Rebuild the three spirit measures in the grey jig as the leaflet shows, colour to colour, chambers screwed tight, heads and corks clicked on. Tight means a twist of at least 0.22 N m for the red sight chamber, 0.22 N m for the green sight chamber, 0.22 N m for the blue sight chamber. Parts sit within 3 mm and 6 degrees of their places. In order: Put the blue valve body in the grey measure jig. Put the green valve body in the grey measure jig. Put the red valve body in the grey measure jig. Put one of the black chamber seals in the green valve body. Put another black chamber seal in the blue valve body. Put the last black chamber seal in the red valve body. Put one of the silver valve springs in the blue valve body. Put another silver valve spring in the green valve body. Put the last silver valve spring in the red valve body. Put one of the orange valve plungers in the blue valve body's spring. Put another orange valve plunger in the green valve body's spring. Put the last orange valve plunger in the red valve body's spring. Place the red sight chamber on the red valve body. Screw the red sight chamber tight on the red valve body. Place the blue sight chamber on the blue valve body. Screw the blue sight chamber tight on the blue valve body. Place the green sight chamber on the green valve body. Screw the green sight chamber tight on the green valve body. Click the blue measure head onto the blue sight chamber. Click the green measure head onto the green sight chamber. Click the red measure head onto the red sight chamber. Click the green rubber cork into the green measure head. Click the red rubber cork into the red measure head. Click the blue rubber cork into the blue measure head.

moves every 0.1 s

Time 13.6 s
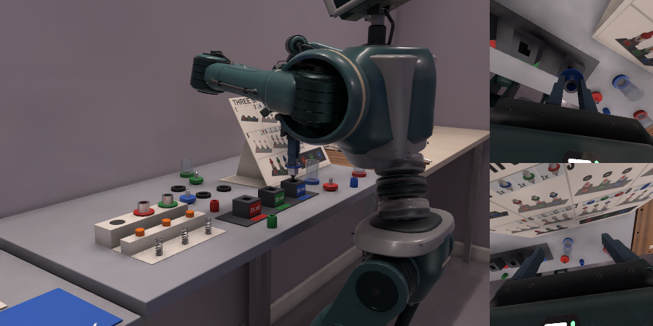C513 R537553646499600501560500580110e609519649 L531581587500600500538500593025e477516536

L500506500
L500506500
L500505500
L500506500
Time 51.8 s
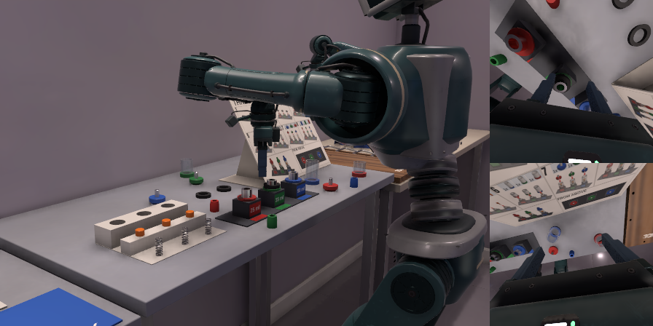C513 R556553644499600501561500579110e629519646 L508584570500600500497500600060e474517504

L492500505500482500500
L493500505500482500500
L493500505500482500500
L493500505500482500500
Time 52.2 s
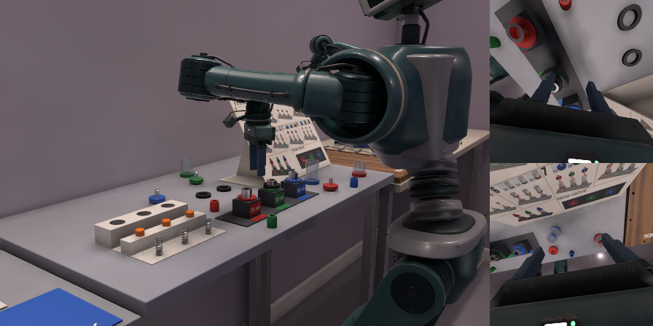C513 R556553644499600501561500579110e629519646 L505584572500600500474500597060e474517504

L492500506500481500500
L493500506500481500500
L493500505500482500500
L493500505500482500500
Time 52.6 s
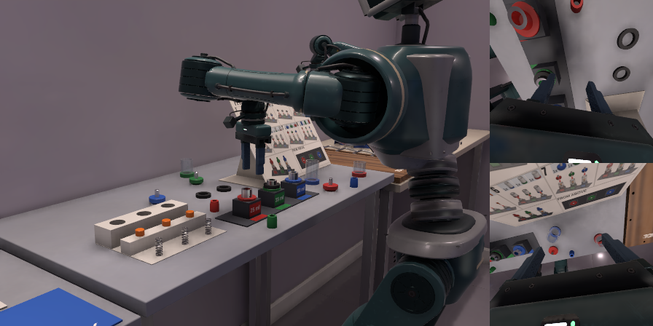C513 R556553644499600501561500579110e629519646 L502584574500600500446500584060e474517505

L492500506500481501500e502496504
L493500506500481501500
L493500506500482500500
L493500506500482500500
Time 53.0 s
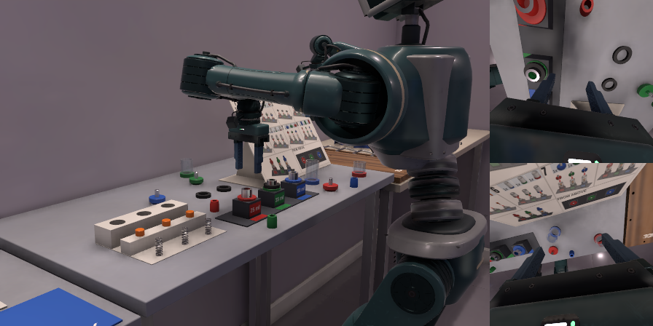C513 R556553644499600501561500579110e628519646 L498584577500600500426500567060e475517507

L493500506500482500500
L494500506500482500500
L494500506500482500500
L494500506500482500500
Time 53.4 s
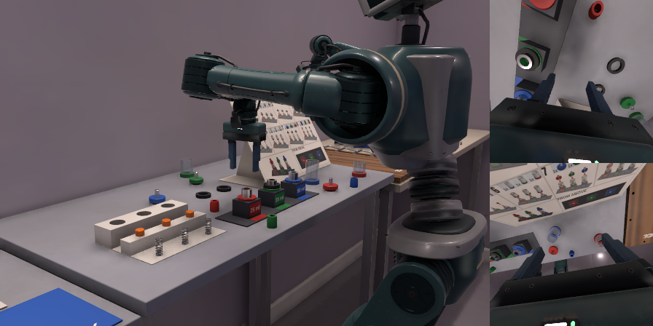C513 R556553644499600501561500579110e628519646 L496584579500600500411500545060e475517508

L493500507500481500500
L494500507500481501500
L494500507500482501500
L494500507501482500500
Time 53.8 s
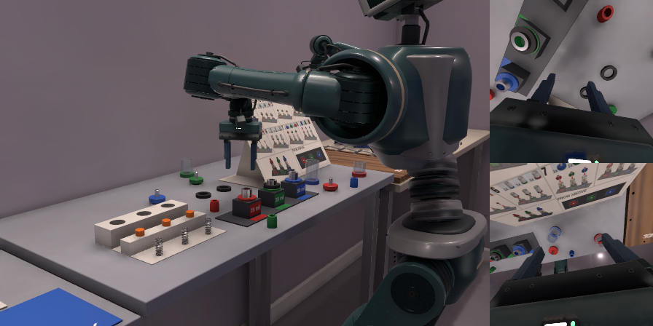C513 R556553644499600501561500579110e628519646 L493584582499600499402500519060e476517510

L494500507501482500500
L494500507500482500500
L493500509500482500500
L488501518500485500500
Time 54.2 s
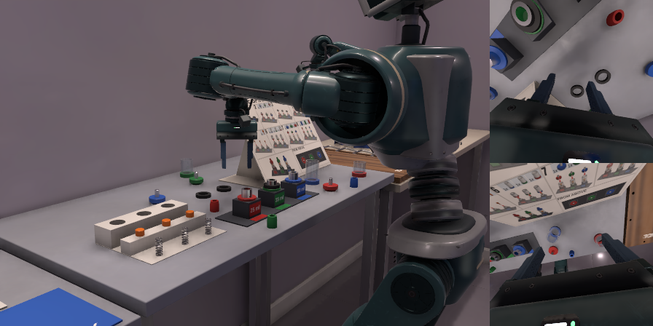C513 R556553644499600501561500579110e628519646 L491584585500600500400500496060e477517512

L483502528500490500500
L481509536500495500500
L481517537
L485525528
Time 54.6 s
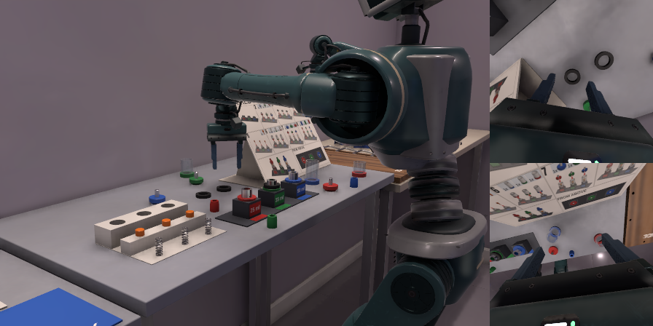C513 R556553644499600501561500579110e628519646 L482589600500600499401500486060e484522524

L490528517
L495526508
L498521503
L500512501
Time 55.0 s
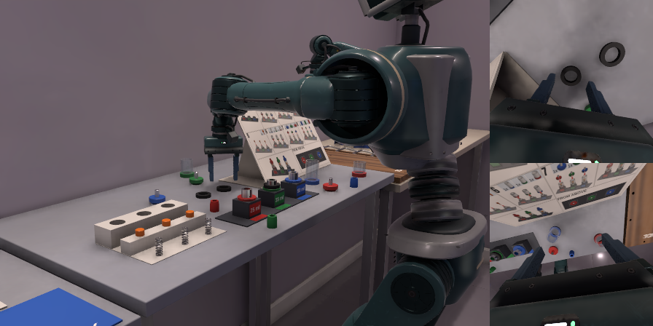C513 R556553644499600501561500579110e628519646 L481598603500600499401500486060e488528530

L500506500
L500502501
hold
hold
